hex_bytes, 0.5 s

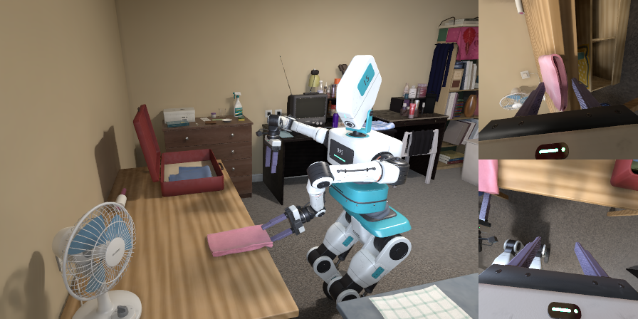R 157 592 1520, -7 100 -1, -23 0 97, 88. L 110 772 1159, -91 34 -24, 33 94 9, 70. Base. Camera 783, -1 34 94, 100 2 0

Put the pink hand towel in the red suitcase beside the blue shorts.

8008008008008008005037FE7EB8788077F2806739800800800
